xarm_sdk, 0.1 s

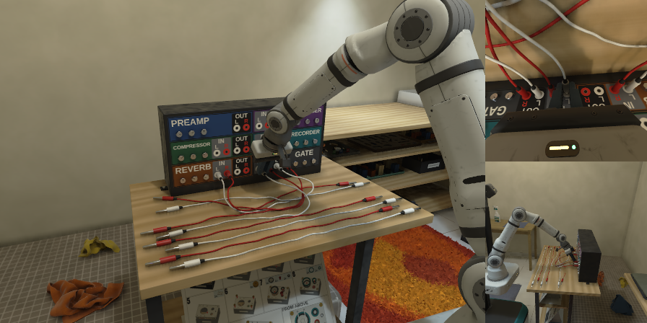R 683 173 59, 53 4 -85, -8 100 0, 12. Base. Camera -156 487 422, 90 -27 -35, -29 -96 -1
arm.set_servo_cartesian([682.7, 172.8, 59.4, -179.7, 32.2, -175.0])
arm.set_gripper_position(92)
base.move(0.0, 0.0, 0.0)

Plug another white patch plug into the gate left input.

arm.set_servo_cartesian([700.7, 173.7, 59.6, -179.9, 33.0, -175.2])
arm.set_gripper_position(2)
base.move(0.1, 0.0, 0.0)
